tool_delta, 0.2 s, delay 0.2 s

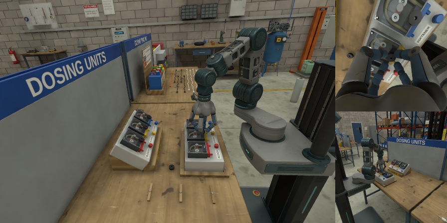R 151 476 707, 0 100 0, 93 0 -37, 29, tips 0 -24 158, 24 0 157, 0 24 157, -24 0 157. Base. Camera 612, -2 46 89, 100 5 0

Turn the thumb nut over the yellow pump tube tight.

R500500502501500452499t500501500i500500500m500500500r500500500 B500500500
